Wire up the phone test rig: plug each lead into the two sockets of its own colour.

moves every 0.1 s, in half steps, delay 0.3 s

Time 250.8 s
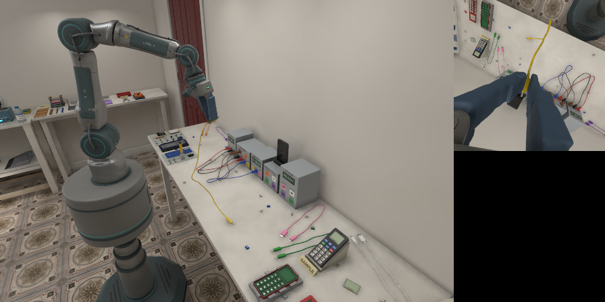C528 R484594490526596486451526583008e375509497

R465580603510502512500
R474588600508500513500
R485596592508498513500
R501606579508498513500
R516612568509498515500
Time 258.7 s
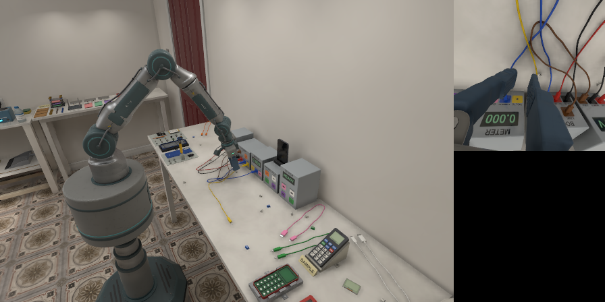C528 R505676537518597519476486596024e436539514

R478500384512564508500
R478498384512564508500
R478498384513564506500
R481498386513564504500
R481500386512562500500
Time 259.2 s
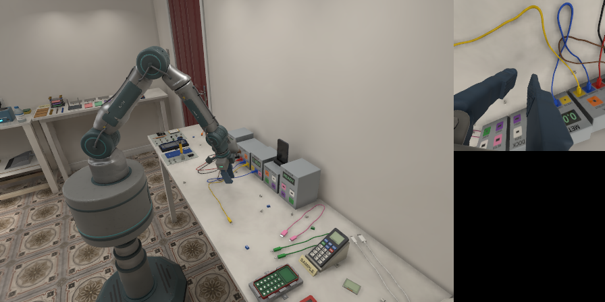C528 R499676508520596519528476593024e433535499

R481500386512560500500
R481502386512556498500
R481506390510550498500
R486516403508540497500
R493524422506532497500
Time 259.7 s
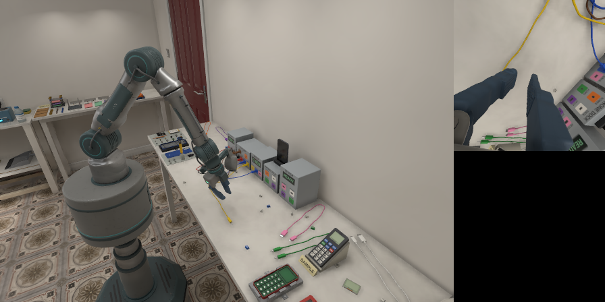C528 R495676479528594518572467561024e430533482

R501534449502522498500
R505536473500512500500
R502524489
R499506496500502498500
hold
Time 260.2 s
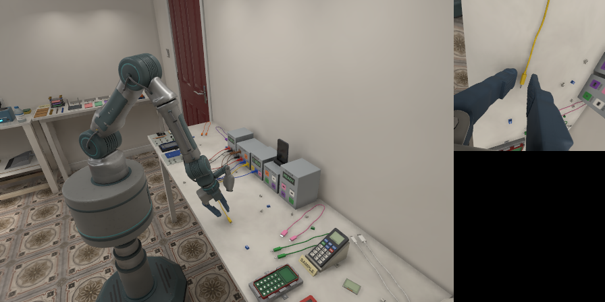C528 R494682459535593515585462536024e430537469

R496496503
hold
hold
R508516501500500500487
R518532501
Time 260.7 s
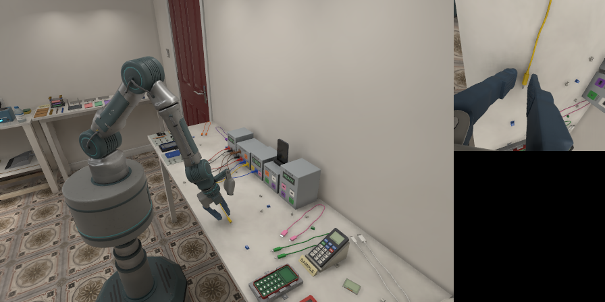C528 R494684458535592514586462534024e432539467

R521538503
R513528502
R504518501498502500500
R502514502
R500510502
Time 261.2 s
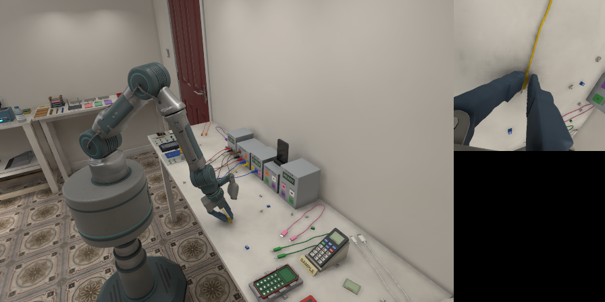C528 R497690458535593514586462534011e436544466

R498510500
hold
R498510500500500500500
hold
hold
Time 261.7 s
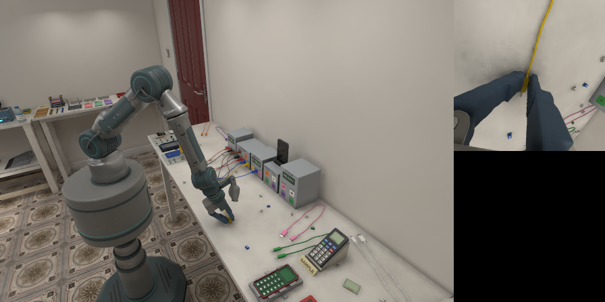C528 R498693459535593514586462534011e439547466

R498510500498500500496
hold
hold
hold
hold
hold
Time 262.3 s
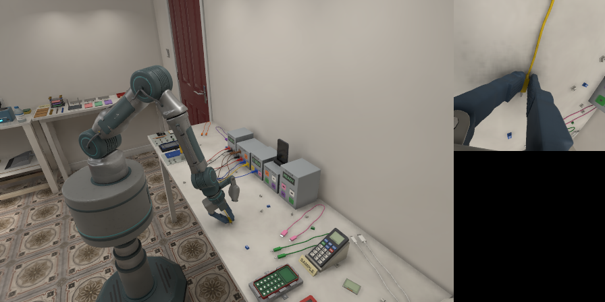C528 R498693459535593514586462534009e439547466

hold
R498500500
R498490500
R498474500
R496460501
R496468501500500500500
R496486501
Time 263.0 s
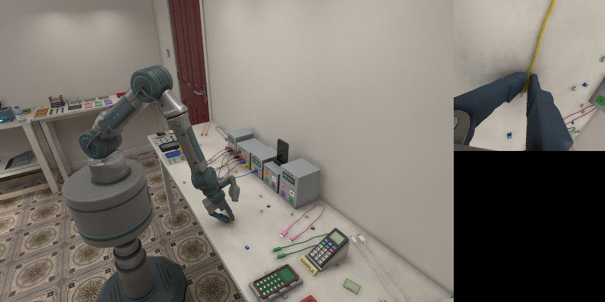C528 R498692459535593514586462534008e438546466

hold
hold
hold
R506478521498488502500
R515458542497474507500
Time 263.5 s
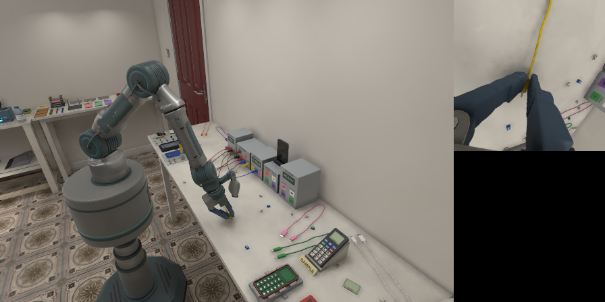C528 R498687459535593514586463534008e436543467

R525438563493456509500
R525436573492446512500
R522440583492436512500
R517450590490430510500
R514464595489428508500
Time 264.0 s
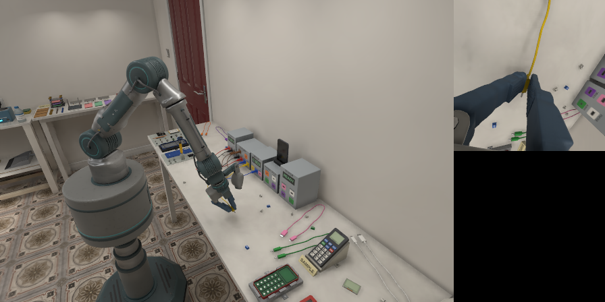C528 R501681466529594517581467548008e434539472

R509476598489428506500
R505486599489428506500
R503492599489426504500
R501498601488428502500
R501506603488428500500
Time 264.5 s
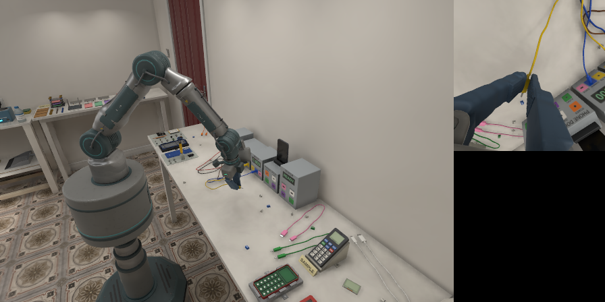C528 R506670485511598519547478585008e435537486

R500518609486430498500
R501530611485434496500
R505540611487450496500
R511546602489468496500
R522548583493486495500
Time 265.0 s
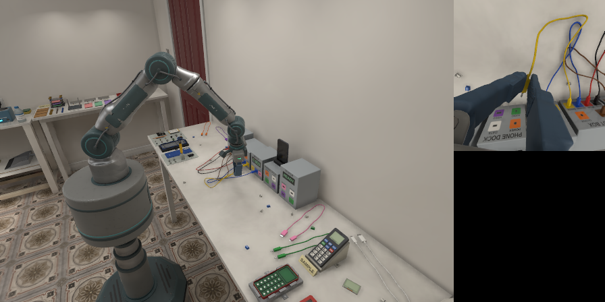C528 R508671513498600509481491598008e440541503

R529544566
R532534547
R528526532
R517512517
hold
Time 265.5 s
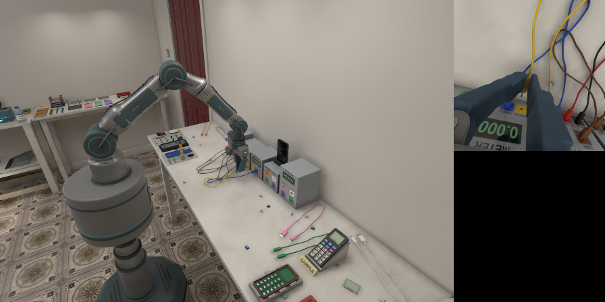C528 R511682535500600499456500590008e445552519

hold
R496498499
hold
R505498503
R520498509
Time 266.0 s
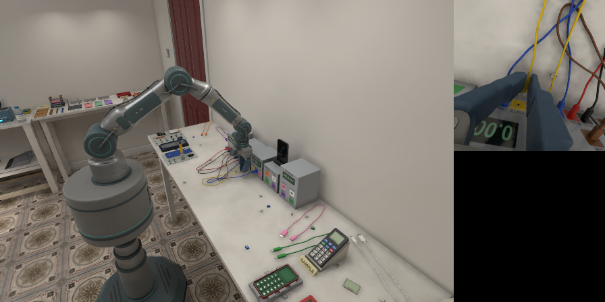C528 R516686541500600500456500590008e448557522

R526498512
R522498512
R516496509
R518496509
R520498509
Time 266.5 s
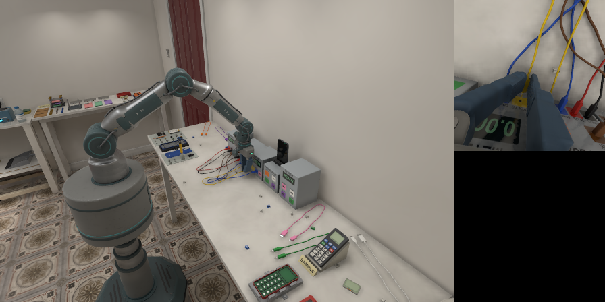C528 R520687542500600500456500590008e450560522

R514500508
R505500503
hold
hold
R500500502500500500507
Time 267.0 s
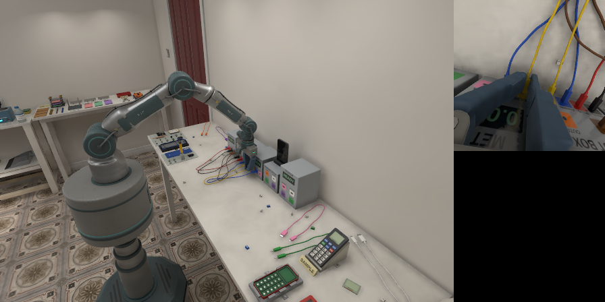C528 R523686544500600500456500590008e451563523

R498498500
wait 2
R494496499
R487496496503500495500
R472498493515500481500
R461500486525500467500
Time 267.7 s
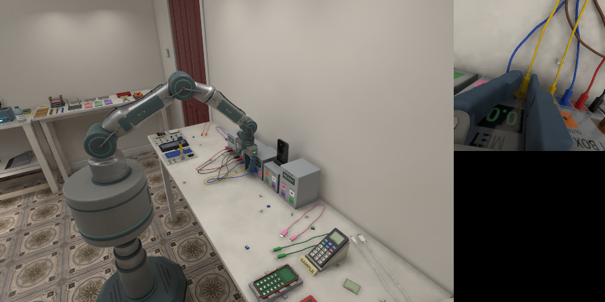C528 R523687545500600500456500590015e451563523

R469498485525502467500
R488502490518502475500
R504506497515502479500
R504506501515500481500
R502502498511500484500
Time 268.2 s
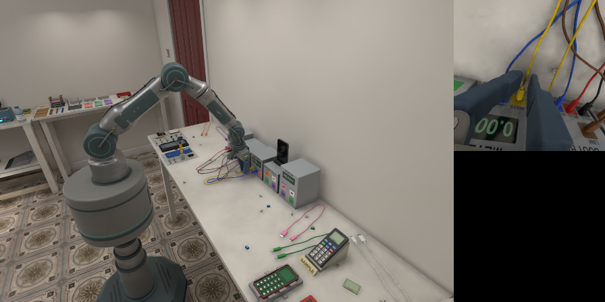C528 R517687542517598513456496590015e446552519

R501500496
R499498496501502496500
hold
hold
R496498501500500500493
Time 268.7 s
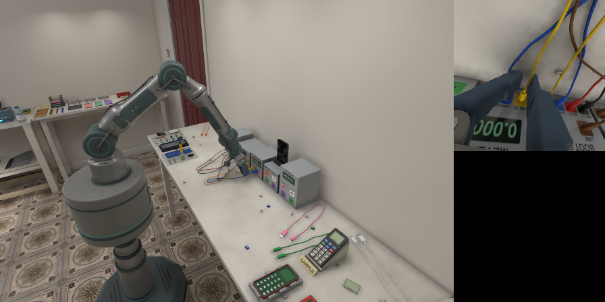C528 R519688542530593522456493590015e445550516

R498498500
R505498503
R511496506
R516494509
R522490512
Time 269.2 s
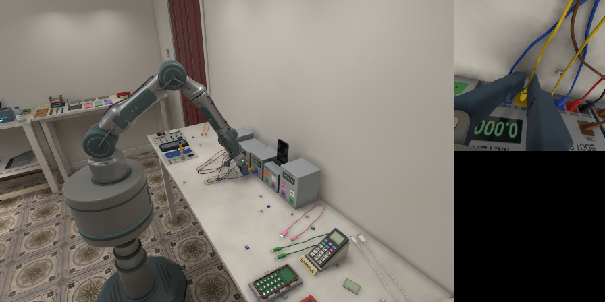C528 R519688542531592522457493590005e445550516

R527488514
R531486513
R533486513
R533486513501500494500
hold
